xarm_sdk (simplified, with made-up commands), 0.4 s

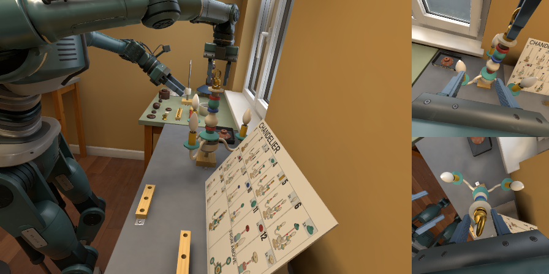R 569 24 337, -1 0 -100, 91 -41 0, 46. L 459 108 276, 81 -20 -56, -24 -97 -1, 69. Base. Camera 307 -727 483, 29 86 -42, 96 -26 12
right.set_servo_cartesian([569.3, 23.9, 337.1, -179.7, 0.3, 65.8])
right.set_gripper_position(357)
left.set_servo_cartesian([458.8, 108.3, 275.8, -179.0, -56.2, -14.8])
left.set_gripper_position(531)
base.move(0.0, 0.0, 0.0)

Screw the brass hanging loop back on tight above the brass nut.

right.set_servo_cartesian([569.5, 23.8, 337.1, -179.7, 0.3, 116.7])
left.set_servo_cartesian([458.8, 108.2, 275.7, -179.1, -56.2, -14.8])
